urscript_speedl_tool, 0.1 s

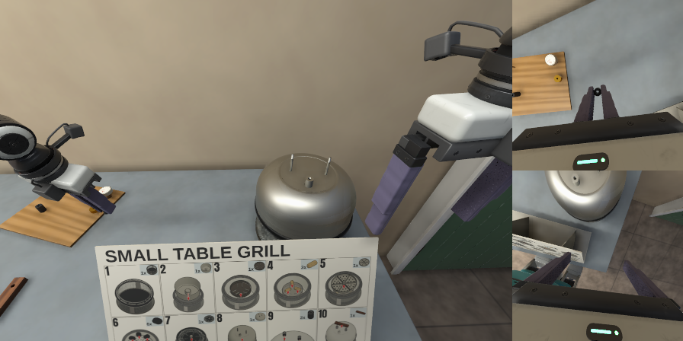R 230 239 192, 0 100 0, 99 0 16, 128. L -390 426 370, 6 96 27, 98 0 -22, 17. Base. Camera 551, 0 63 77, 100 0 0

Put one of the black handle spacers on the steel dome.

speedl(in_tool([0.000, 0.000, 0.000, 0.00, 0.00, 0.00]), a=5) # right
rq_move(0) # right
speedl(in_tool([0.110, 0.257, -0.093, 0.00, 0.00, 0.00]), a=5) # left
rq_move(235) # left
set_base([0.000, 0.000, 0.00])
